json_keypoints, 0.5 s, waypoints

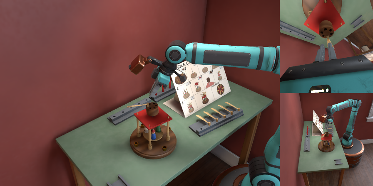R 524 334 298, 30 34 -89, -74 67 1, 13. Camera -178 1022 961, 63 -55 -56, -68 -74 -4
{"arm": {"points": [487.8, 293.4, 404.9, 536.2, 323.1, 297.8, 511.9, 345.2, 298.0]}}

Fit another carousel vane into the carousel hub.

{"arm": {"points": [405.3, 168.9, 332.7, 453.8, 166.3, 221.6, 443.5, 200.6, 222.0]}}
